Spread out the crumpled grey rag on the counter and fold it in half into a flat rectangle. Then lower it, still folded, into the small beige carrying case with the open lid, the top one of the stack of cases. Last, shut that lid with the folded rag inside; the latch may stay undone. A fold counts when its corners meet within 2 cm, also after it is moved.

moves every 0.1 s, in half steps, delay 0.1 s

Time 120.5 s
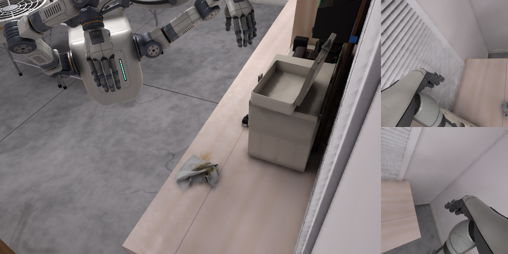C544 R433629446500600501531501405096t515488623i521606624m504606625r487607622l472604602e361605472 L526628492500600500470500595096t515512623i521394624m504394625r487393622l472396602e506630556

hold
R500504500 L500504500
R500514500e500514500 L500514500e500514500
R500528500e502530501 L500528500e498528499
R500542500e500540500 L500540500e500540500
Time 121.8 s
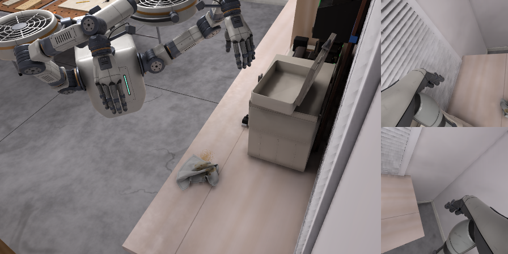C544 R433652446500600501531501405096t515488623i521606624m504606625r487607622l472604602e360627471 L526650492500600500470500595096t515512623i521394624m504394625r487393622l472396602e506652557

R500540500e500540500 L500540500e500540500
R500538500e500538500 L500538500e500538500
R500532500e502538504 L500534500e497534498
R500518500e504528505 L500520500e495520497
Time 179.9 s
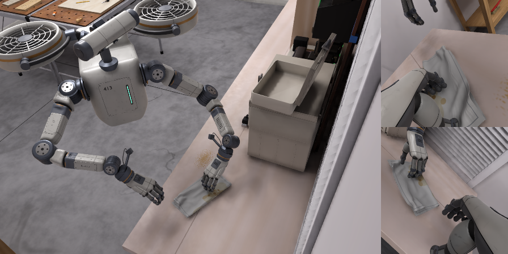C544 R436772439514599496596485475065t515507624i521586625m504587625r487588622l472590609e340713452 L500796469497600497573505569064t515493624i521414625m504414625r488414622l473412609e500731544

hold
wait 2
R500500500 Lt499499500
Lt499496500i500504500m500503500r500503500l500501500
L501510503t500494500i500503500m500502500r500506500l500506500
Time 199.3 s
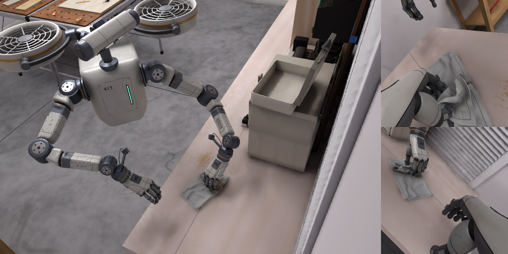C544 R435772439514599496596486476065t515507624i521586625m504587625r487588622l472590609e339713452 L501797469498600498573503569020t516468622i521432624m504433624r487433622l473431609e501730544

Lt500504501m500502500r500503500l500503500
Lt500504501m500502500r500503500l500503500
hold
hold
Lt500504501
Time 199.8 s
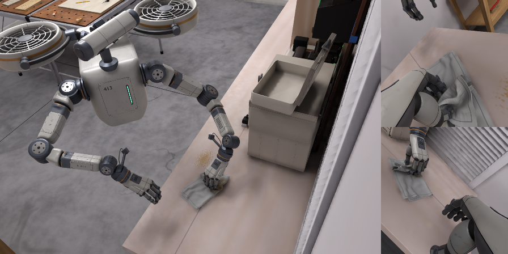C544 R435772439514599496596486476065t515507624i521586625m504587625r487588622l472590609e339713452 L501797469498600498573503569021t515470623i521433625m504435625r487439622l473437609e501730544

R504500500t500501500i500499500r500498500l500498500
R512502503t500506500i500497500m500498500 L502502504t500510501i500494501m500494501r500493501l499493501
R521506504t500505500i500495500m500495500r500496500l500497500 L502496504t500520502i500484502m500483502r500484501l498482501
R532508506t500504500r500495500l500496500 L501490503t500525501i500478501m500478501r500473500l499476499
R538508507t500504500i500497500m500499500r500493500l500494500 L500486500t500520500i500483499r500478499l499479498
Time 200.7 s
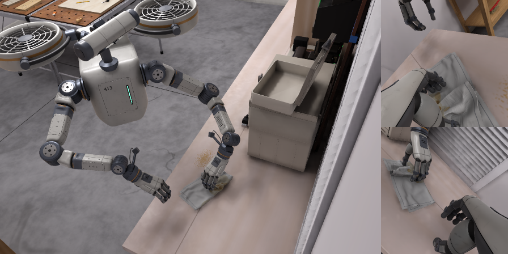C544 R447775441514599497596486476042t515521624i521576625m504580625r487578622l473580609e350717452 L501793470498600498573503569074t515499625i521409625m504409626r487408622l472408608e502728545

R565522520500468496500t500498500m500499500 L506480513493500507500t500500499
R567522521499466494500t500499500 L505480515493500507500
R568522519499466494500 L505480515493500507500
R570522520499466494500 L505480515492500509500
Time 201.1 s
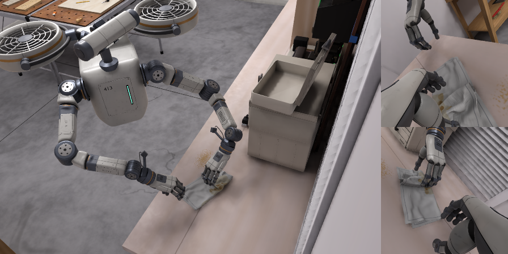C544 R463780446518598501598482501045t515517624i521577625m504578625r487578622l473579609e369718453 L502788473492599493572511568075t515498624i521409625m504408626r487408622l473409609e503726550

R558518517499470494500 L506482513493500507500
R545514514498476496500 L504486509495500504500
R524508508499486497500 L502492504498500503500
hold
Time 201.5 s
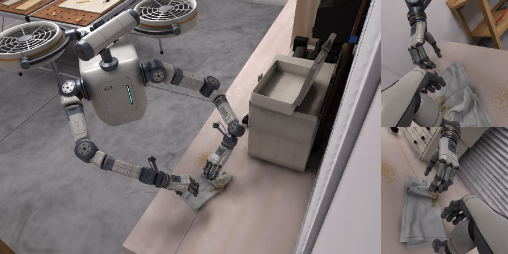C544 R474783450520598505596479520045t515517624i521576625m504577625r487578622l473579609e381722458 L503784475488599488572517568075t515499624i521409625m504408626r487408622l473409609e503724553

hold
hold
R500500500
hold
R501504503498506499500t500503500i500499500r500498500l500499500 L499504502t500495501i500503501m500501500r500503500l499500500
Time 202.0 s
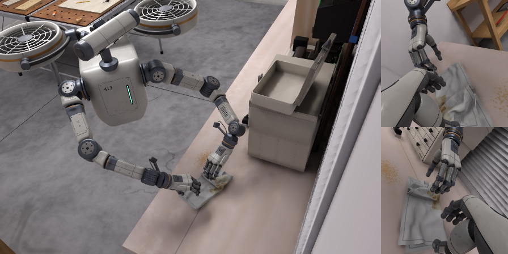C544 R475784450521598505595479522045t515517624i521576625m504577625r487578622l473579609e382723459 L503784475487598488572517568075t515499624i521409625m504408626r487408622l473409609e503724553

R503510511498514499500t500507499i500496500m500498500 L495508504496498502500t500490501i500506501m500502500
R503518518499522502500t500503500i500498500m500499500r500497500l500497500 L493512507494498506500t500494500i500505500m500505500r500505500l500504500
R503520525499526502500t501511498i500494499m500496499 L492514509494498506500t500497500m500505500r500505500l500503500
R504522528500528500500t500501500i500499500m500499500r500497500l500497500 L492518509494496506500t500498500i500503500m500509500r500505500l500501499
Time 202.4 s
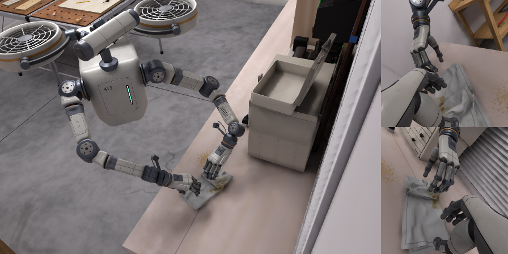C544 R476787453520598501597480510038t515522624i521574625m504576625r487575622l473577609e380722458 L502786476485598485571521568063t515491625i521414626m504412626r487412621l473414610e502726555

R504524528503528499500t500499500i500499500m500497500l500498500 L490520508494496506500t500496500i500505500m500505500r500505500l499498499
R505526527503526499500t500501500i500499500m500499500 L492522509496496507500m500505500r500505500l499497498
R504526517501520498500t500497501i500500501m500498500 L494524506497498505500t500497500i500504500m500503500r500504500l499495498
R502524504t500503500i500498500m500499500 L498524503t500496500l499492498
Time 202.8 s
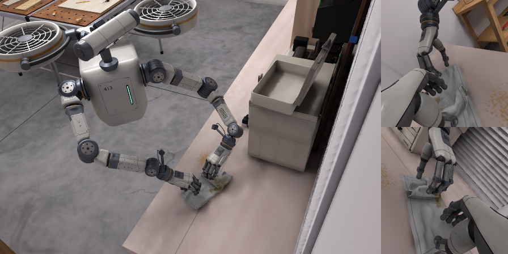C544 R477792459521598498597479491032t515525623i521571625m504573625r487573622l472575609e379727461 L500790478481596481567527569054t515488625i521419625m504419626r487418621l473417611e499729556

R500522500t500497501i500501500 L498522499t500489499i500506500m500504499l499493498
R500518500 L500518500t500498500i500502500m500502500r500507500l499504499
R500512500i500501500 L504510505t500502500i500499500m500499500r500501500l499505500
L509502508m500498500r500499500
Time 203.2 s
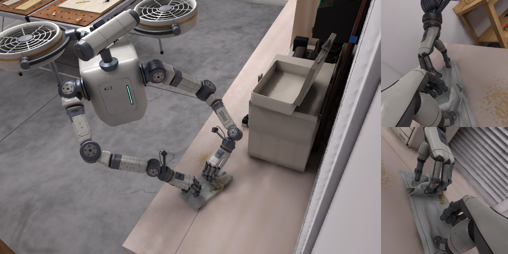C544 R477796459521598498597479489034t515523624i521572625m504572625r487573622l472575609e380729462 L500795478480596480567528569043t515481624i521423626m504422625r487423622l472416610e498731555

L512502510t500505500m500499500l500501500
L511502512t500505500
Rt500498500 L510502514t500505500
L507502516t500505500e505490510
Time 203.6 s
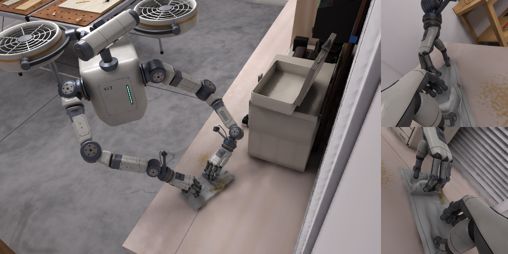C544 R477796459521598498597479489034t515523624i521572625m504572625r487573622l472575609e380729462 L502795480481596480567528569048t515484624i521421626m504420625r487421622l472418610e499731555

L504502517
Rt500497500 L502502515
L502502515t500505501
L501504517
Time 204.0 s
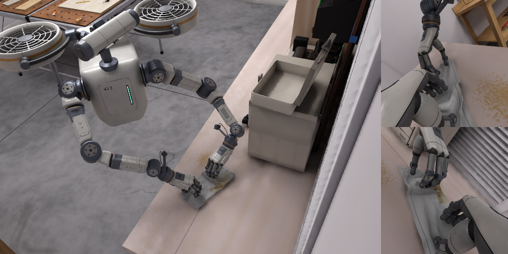C544 R477796459521598498597479489034t515523624i521572625m504572625r487573622l472575609e380729462 L503795483481596480567527569049t515485624i521421626m504421625r487421622l472418610e499729558

Rt500497501 L501504517
L501504517
Rt499497501
hold
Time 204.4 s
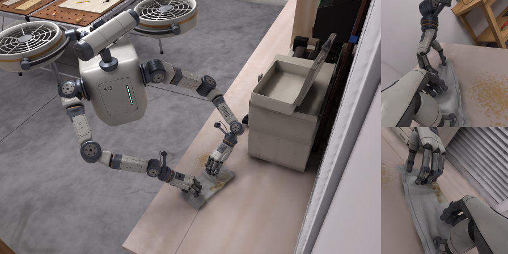C544 R477796459521598498597479489034t515523624i521572625m504572625r487573622l472575609e380729462 L503794486481596480567527569049t514485625i521421626m504421625r487421622l472418610e499728560

hold
Rt499496500 Lt502506500
hold
Le481524500
Rt499496501 Lt502506500e468540499
L499504502e465542495
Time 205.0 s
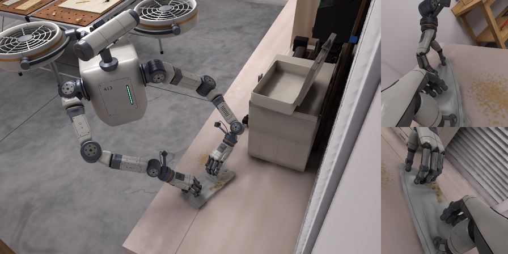C544 R477796459521598498597479489035t515522624i521572625m504572625r487573622l472575609e380729463 L503794487481596480568527568050t515486624i521421626m504421625r487421622l472418610e498730560

L499504502500500500500e464542489
Le464542487
Le463540479
Le471530479
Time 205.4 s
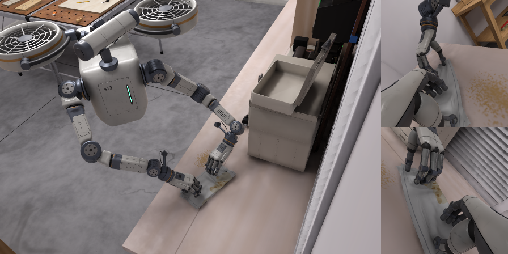C544 R477796459521598498597478489035t515522625i521572625m504572625r487573622l472575609e380729463 L503794487481596480568528568051t515486624i521421626m504421625r487420622l472418610e490739558

Rt499496500 Lt502504500
hold
hold
hold
L503496499503490499500t501504500
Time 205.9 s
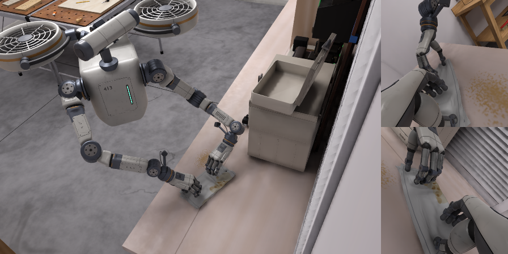C544 R477796459521598498597479489035t515522624i521572625m504572625r487573622l472575609e380729463 L503795487481596480568527568051t515486624i521421626m504421625r487420622l472418610e487742556

L506488499503480499500
L507482497504472498500t500501500
L508480498504466498500t499497500
L508486498504462498500t499496500
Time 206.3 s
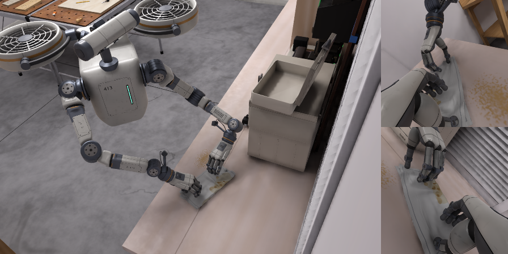C544 R477796459521598498597479489035t515522624i521572625m504572625r487573622l472575609e380729463 L505792487486597480556524579054t516490624i521421626m504421625r487420622l472418610e483743562

L508494498506462499500
L508498498504462500500
L508500498503464499500
L508500498504464498500
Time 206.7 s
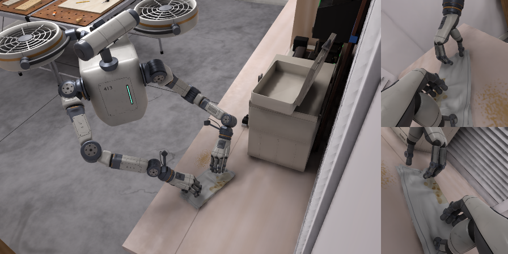C544 R477796459521598498597479489036t515521624i521572625m504572625r487573622l472575609e380729463 L507790486492598480530521593050t515486624i521421626m504421625r487420622l472418610e477744567

L508500498506464499500
L508500498504462500500
L509500496503462499500e467516503
Rt500497501 L508500498506462499500e465518499
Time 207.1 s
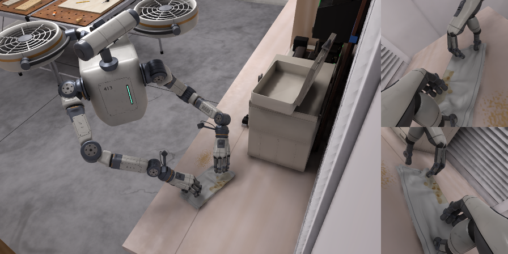C544 R477796459521598498597479489036t515521624i521572625m504572625r487573622l472575609e380729463 L509790486497598482507518598050t515486624i521421626m504421625r487420622l472418610e473745570

L508500498506464499500
L508500498504464500500
L507500500504462500500t500499500i500501500r500501500l500501500
L506502501504462500500t500494500i500503500m500502500
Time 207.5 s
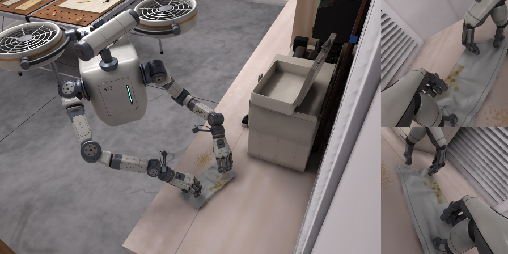C544 R477796459521598498597479489035t515522625i521572625m504572625r487573622l472575609e380729462 L511790486502599485479515597050t515486624i521421626m504421625r487420622l472418610e466749569

L508502503505464503500t500499500i500501500m500501500l500502500
Rt500497500 L510504504507464504500t500495500i500503500m500502500r500501500
L510506506507464504500t499500500i500501500m500501500r500502500e483508482
L508504505507464504500m500501500e492504490
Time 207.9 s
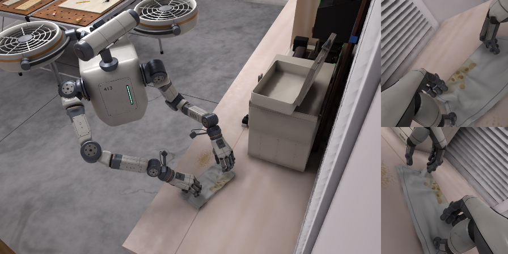C544 R477796459521598498597479489035t515522625i521572625m504572625r487573622l472575609e380729462 L513791487504600491450510586044t515482624i521423626m504422625r487422622l472420610e457753564

L507504507507464504500t500501500i500501500l500502500e498504492
L507506507507464504500m500501500r500501500e504502493
L508506505506464506500r500501500e503504488
L508506505506464506500t500495500i500503500m500502500r500501500e500506481
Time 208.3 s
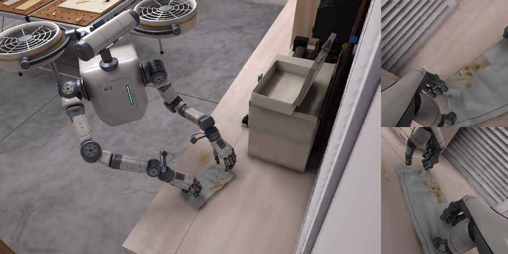C544 R477796459521598498597479489035t515522624i521572625m504572625r487573622l472575609e380729462 L514792489502600496430504571044t515482624i521424626m504423625r487423622l472422610e457754562

L505510503507466504500t500500501i500501500m500501500e503504481
L504516500505474503500t500499500m500501500e504502486
L501522498502482504500t500501500i500499500e505502489
L499522497502488504500e504502493
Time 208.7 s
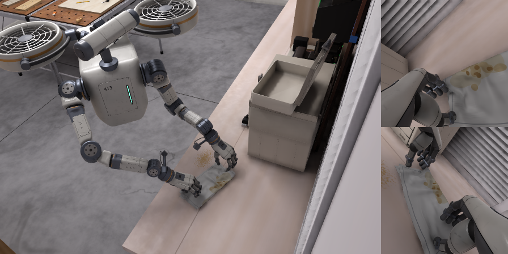C544 R477796459521598498597479489035t515522624i521572625m504572625r487573622l472575609e380729463 L516795490499600501414499551041t515481625i521426626m504425625r487424622l472422610e458755558

L499518497502490504500e505500496
hold
L497510501i501497500
hold
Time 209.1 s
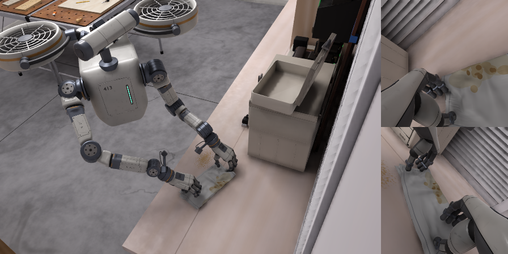C544 R477796459521598498597479489035t515522624i521572625m504572625r487573622l472575609e380729463 L516797489498600501411498546040t515481625i521427625m504425625r487424622l472422610e459755557

hold
L496500502i501496501
L495490504500502500500
L491484511495504492500i500497501
L482486517492508486500i499500500e483488550
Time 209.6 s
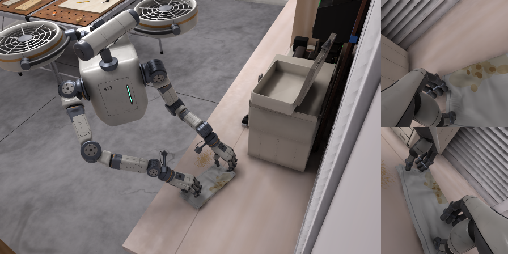C544 R477796459521598498597479489036t515521624i521572625m504572625r487573622l472575609e380729462 L515795490499600500411499546042t515481625i522424626m504425625r487424622l472422610e457754560

L476492523489512479500i499501500e483478569
L476500523488512478500i500502500e480474570
Rt500498500 L484510514491508487500e490480543
L494516506e503490518
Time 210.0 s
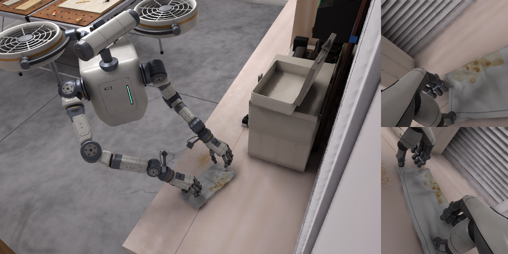C544 R477796459521598498597479489036t515521624i521572625m504572625r487573622l472575609e380729462 L511794494512599493416514552041t515481625i521424626m504425625r487424622l472422610e454751571

L500516500e505498503
L500514500e501500498
hold
L502512501
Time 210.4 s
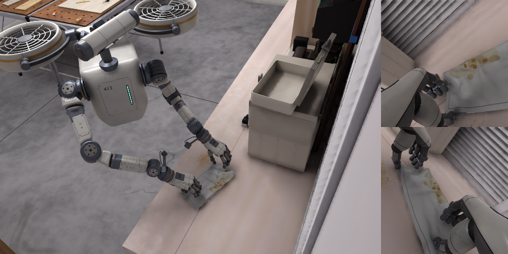C544 R477796459521598498597479489035t515522624i521572625m504572625r487573622l472575609e380729463 L510796494513599491417516553040t514480624i521425626m504425625r487424622l472422610e454749573

L502512501t501502500
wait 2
R499502497t500498501
R498502496
R495502492 Lt502502501
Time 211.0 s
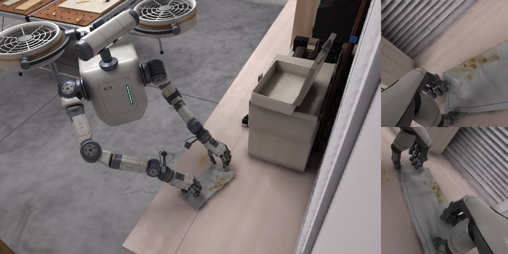C544 R477796459521598498597479489035t515522624i521572625m504572625r487573622l472575609e380729462 L510796494513599491417516553041t514481624i521425626m504425625r487424622l472422610e455749573

R495502490
R495502490
R496504491t498497500 Lt502502501
R496504491
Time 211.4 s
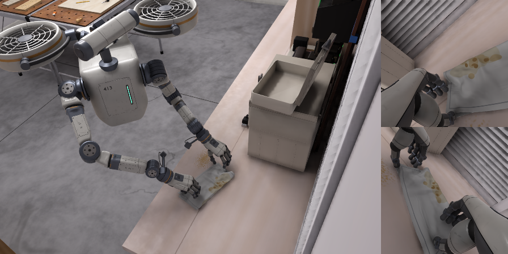C544 R476796457521598498597479489035t516522625i521572625m504572625r487573622l472575609e379728462 L510796494513599491417516553041t515481624i521425626m504425625r487424622l472422610e455749573

R496502488
Lt502503501
hold
hold
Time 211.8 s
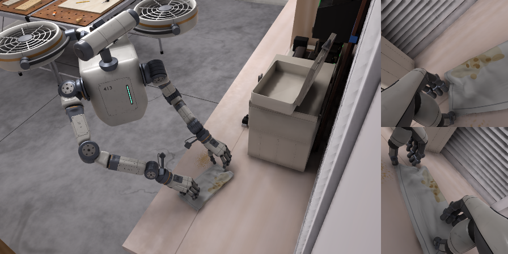C544 R475796456521598498597479489036t515521625i521572625m504572625r487573622l472575609e379727461 L511796494513599491417516553041t515481624i521425626m504425625r487424622l472422610e455749573

R501490498t498498500 L501500503
R499476497 L499486502t502504501
R497468498t499500500 L499476497501508498500
R492470497500500500500t501502500 L498474496501516498500t499500500i500499500m500499500r500499500l500499500
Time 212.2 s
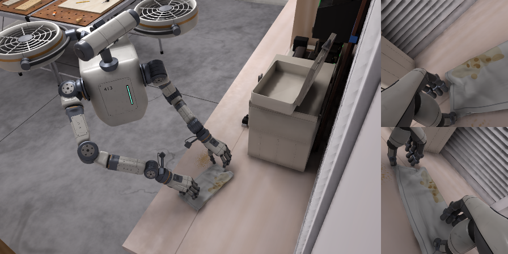C544 R475793455521598498597479489037t514520625i521572625m504572625r487573622l472575609e377726459 L510794494513599491417515554044t517484625i521425626m504425625r487424622l472422610e456749574

R487478494 L499484494502526501500t499499499
R486486491 L498492492502532501500i500498500m500498500r500498500l500498500
R483490489501502503500 L498496492503536499500t499500499
R482490491 L496498491502536501500t499502500i500498500m500498500r500498500l501498500
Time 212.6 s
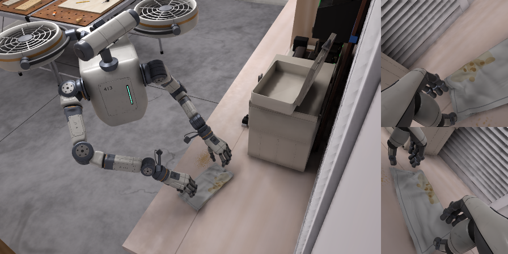C544 R472788454520598498597479489036t515521625i521572625m504572625r487573622l472575609e373724457 L510791493511599491430515570045t516483625i521423626m504423625r487423622l472420610e466742579

R483490489 L497500493502536501500
R483492489500502500500 L497498493502536501500t500502500i500498500m500498500r500498500l500498500
R483492489501502503500 L496498491502536501500
R483490489 L499498490503536499500t500502500i500498500m500498500r500498500
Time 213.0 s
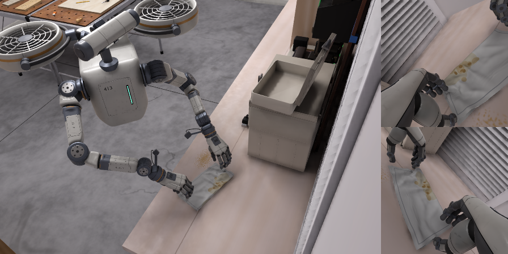C544 R468786452520598497597480488035t515521625i521572625m504572625r487573622l472575609e370723456 L509790491508599490449513585048t515485625i521422626m504422625r487421622l473419610e476735582

R483490489 L498498492503534499500t500501500
R483492489500502500500 L498498492502536501500t500502500i500498500m500498500r500498500l500498500
R483492489 L496498491502536501500r500499500
R482492491501502503500 L496498491502536501500t500502500i500498500m500498500r500498500
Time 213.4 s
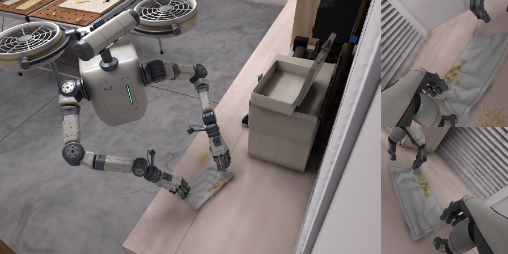C544 R465784449519598497597481487035t515521625i521572625m504572625r487573622l472575609e367722454 L508790489505599490474511596052t515487624i521420626m504420625r487419622l472417610e491723580

R483490489 L495498492502536501500m500499500r500499500
R485490490 L500498493502532501500
R490496494 L500498496502520501500e538444455
hold
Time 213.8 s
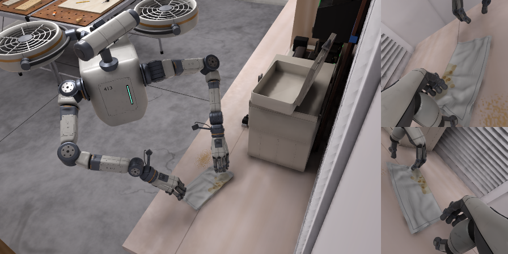C544 R461782447517598497597482486035t515521625i521572625m504572625r487573622l472575609e363720453 L507789487502599490501510599055t515488624i521418626m504418625r487418622l472416610e506704570

L498500499500500500500e488524516
Le476544527
Le473544528
Le472544522
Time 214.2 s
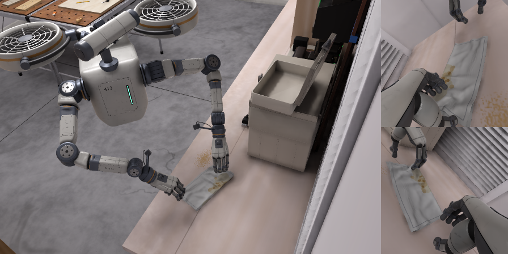C544 R460782447517598497597482486035t515521625i521572625m504572625r487573622l472575609e363720453 L507789487502600490504510599055t515488624i521418626m504418625r487418622l472416610e503709572

L500500500e467550522
R497498498 L499500497500508500500t500501500i500499500m500499500r500499500l500499500e484530507
R490492494501502503500 L497500493502524501500e510500485
R483490489 L499498490503534499500t500502500i500498500m500498500r500498500l500498500
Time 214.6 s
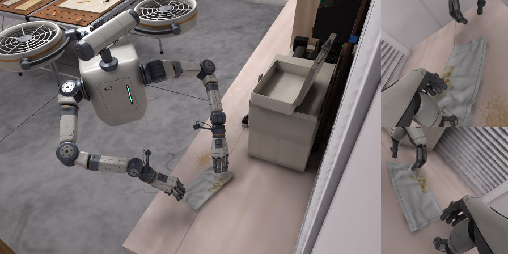C544 R460782447517598497597483486035t515521625i521572625m504572625r487573622l472575609e362719452 L507789486501600491509509599056t515489624i521418626m504418625r487417622l472415610e501715573

R481492488 L499498490503536499500
R480492490500502500500 L496496491503536499500t500502500i500498500m500498500r500498500l501498500
R482490491 L495496490502536501500
R483490489501502503500 L496498491502536501500t500502500i500498500m500498500r500498500l500499500
